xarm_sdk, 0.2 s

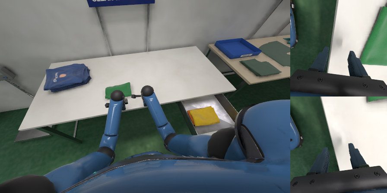R 528 -106 895, 28 0 -96, 96 0 28, 50. L 529 72 895, 27 0 -96, 96 0 27, 50. Base. Head -12 55. Camera 101 -13 1597, 56 -12 -82, -21 -98 0
right.set_servo_cartesian([527.9, -105.5, 895.4, 164.0, 0.0, 89.8])
right.set_gripper_position(453)
left.set_servo_cartesian([529.2, 72.0, 895.1, 164.3, 0.0, 89.7])
left.set_gripper_position(453)
base.move(0.0, 0.0, 0.0)
head.move(-12.1, 55.0)

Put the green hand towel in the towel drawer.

right.set_servo_cartesian([528.0, -106.9, 895.2, 164.0, -0.1, 89.8])
left.set_servo_cartesian([529.4, 70.7, 895.1, 164.3, -0.1, 89.7])
base.move(5.0, 34.1, 0.0)
